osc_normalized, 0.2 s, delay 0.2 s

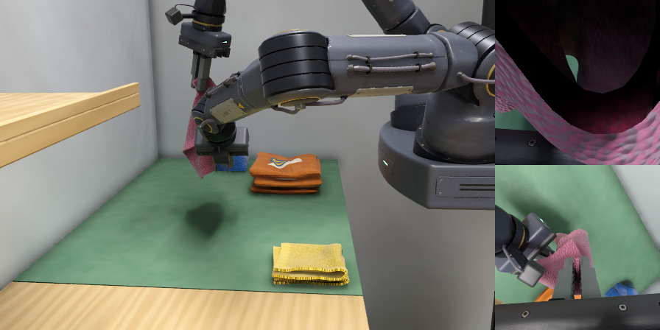R 574 -19 1082, 21 -15 -97, 79 -56 26, 7. L 520 -47 901, 2 -76 -65, -100 -2 0, 5. Base. Camera 336 1107 1192, 11 -96 -25, -99 -11 -2

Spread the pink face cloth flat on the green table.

[0.003, -0.006, -0.003, 0.003, 0.007, 0.007, 0.86, 0.004, 0.056, 0.028, 0.007, 0.001, 0.000, 0.98, 0.000, 0.000, 0.000]
